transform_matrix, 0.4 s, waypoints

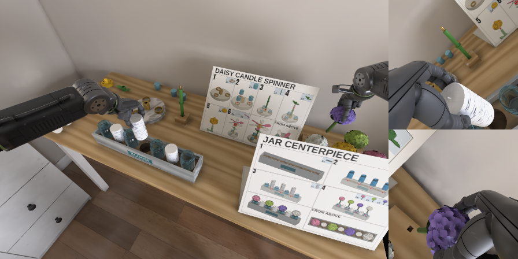R 557 -607 201, -29 -8 -96, 83 -52 -21, 56, tips 12 6 105, 20 75 106, 5 74 106, -9 35 49, -18 34 44. L 594 154 211, 0 0 -100, -87 50 0, 41, tips 13 -14 104, 20 -67 105, 5 -67 105, -9 -36 47, -18 -35 42. Base. Head -6 49. Camera 133 -9 675, 65 -7 -76, -10 -99 0
right matrix: 0.483 0.828 -0.285 0.557 0.850 -0.522 -0.075 -0.607 -0.211 -0.206 -0.955 0.201; gripper: 0.056; thumb: 0.012 0.006 0.105; index: 0.020 0.075 0.106; middle: 0.005 0.074 0.106; ring: -0.009 0.035 0.049; little: -0.018 0.034 0.044
left matrix: -0.497 -0.868 -0.001 0.594 -0.868 0.497 -0.004 0.154 0.004 -0.001 -1.000 0.211; gripper: 0.041; thumb: 0.013 -0.014 0.104; index: 0.020 -0.067 0.105; middle: 0.005 -0.067 0.105; ring: -0.009 -0.036 0.047; little: -0.018 -0.035 0.042
base: 0.000 0.000 0.000
head: -0.100 0.854

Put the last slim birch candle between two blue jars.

right matrix: 0.483 0.828 -0.285 0.557 0.850 -0.522 -0.075 -0.607 -0.211 -0.206 -0.956 0.202; gripper: 0.040; thumb: 0.012 0.009 0.105; index: 0.020 0.074 0.106; middle: 0.005 0.071 0.105; ring: -0.009 0.035 0.050; little: -0.018 0.034 0.045
left matrix: -0.495 -0.869 0.002 0.595 -0.869 0.495 0.004 0.155 -0.005 0.000 -1.000 0.196; gripper: 0.026; thumb: 0.015 -0.037 0.098; index: 0.019 -0.056 0.103; middle: 0.005 -0.055 0.102; ring: -0.008 -0.035 0.047; little: -0.018 -0.035 0.043
head: -0.098 0.854
